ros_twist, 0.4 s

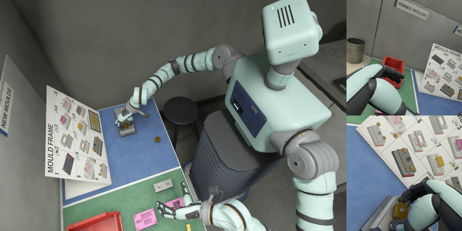R 525 -258 862, -1 -2 -100, 100 3 -1, 34, tips 12 16 104, 20 62 105, 5 62 106. L 438 165 1029, 21 -87 -44, -94 -30 15, 81, tips 13 10 103, 18 -89 104, 3 -89 105. Base. Camera 512 307 1682, -23 -54 -81, -94 34 4

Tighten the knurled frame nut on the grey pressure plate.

right_twist: {linear: {x: 0.001, y: -0.001, z: 0.000}, angular: {x: 0.01, y: 0.01, z: 2.10}}
right_gripper: {position: 0.034}
right_thumb: {thumb_x: 0.000, thumb_y: 0.000, thumb_z: 0.000}
right_index: {index_x: 0.000, index_y: 0.000, index_z: 0.000}
right_middle: {middle_x: 0.002, middle_y: 0.000, middle_z: -0.001}
left_twist: {linear: {x: 0.001, y: -0.001, z: 0.000}, angular: {x: 0.00, y: 0.00, z: 0.00}}
left_gripper: {position: 0.081}
left_thumb: {thumb_x: 0.000, thumb_y: 0.000, thumb_z: 0.000}
left_index: {index_x: 0.000, index_y: 0.000, index_z: 0.000}
left_middle: {middle_x: 0.000, middle_y: 0.000, middle_z: 0.000}
cmd_vel: {linear: {x: 0.000, y: 0.000}, angular: {z: 0.000}}
